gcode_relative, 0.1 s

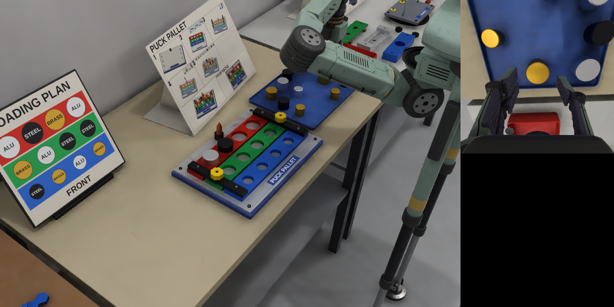R 575 -141 88, 0 1 -100, 100 -5 -1, 60. Base. Camera -58 1260 985, 45 -61 -66, -80 -60 1

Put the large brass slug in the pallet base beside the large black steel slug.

G91 G1 X-0.3 Y-0.3 Z-2.3
